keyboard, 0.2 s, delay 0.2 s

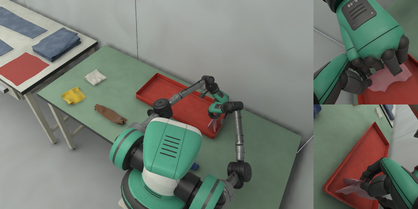R 374 1123 882, 19 97 17, -82 6 57, 0, tips 15 40 124, 23 53 125, 6 52 125, -10 43 56, -22 42 51. L 422 1125 948, 13 99 6, -82 7 57, 0, tips 16 -35 124, 24 -50 125, 6 -48 125, -10 -43 56, -22 -42 51. Base. Camera 1274, 2 76 65, 100 -3 0

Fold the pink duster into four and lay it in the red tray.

R> a4 f6 w3 k1 l2 L> a4 f6 w2 k1 l2
